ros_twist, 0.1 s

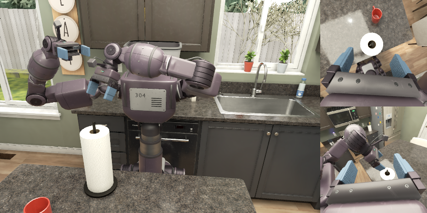R 366 -264 1496, 52 85 -11, 86 -52 1, 94. L 459 -148 1353, 45 -28 -85, -53 -85 0, 94. Camera 1225 151 1636, -92 -7 -39, -8 100 2

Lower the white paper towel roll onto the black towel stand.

finished: true
